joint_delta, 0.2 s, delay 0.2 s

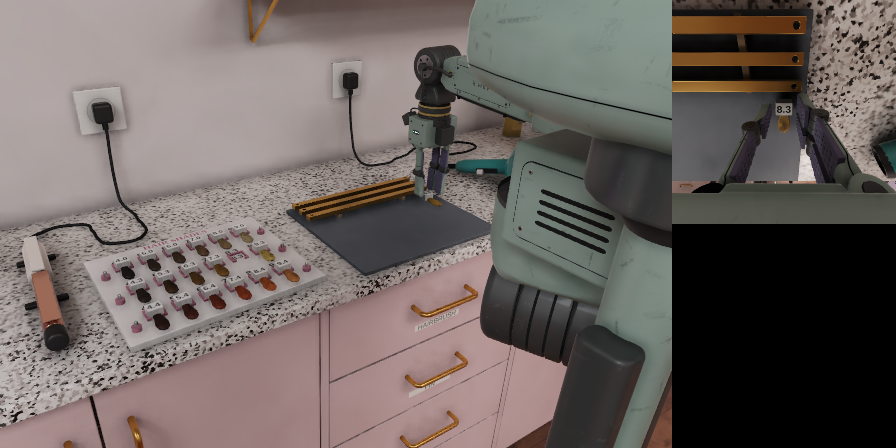R joints 69 100 -88 69 -81 96 4, 742 -350 39, -1 0 -100, -6 -100 0, 32. Torso joints 564. Base. Camera 0 416 476, 73 -52 -45, -58 -82 1

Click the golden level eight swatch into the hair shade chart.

R501496497503497495501500 B500500500
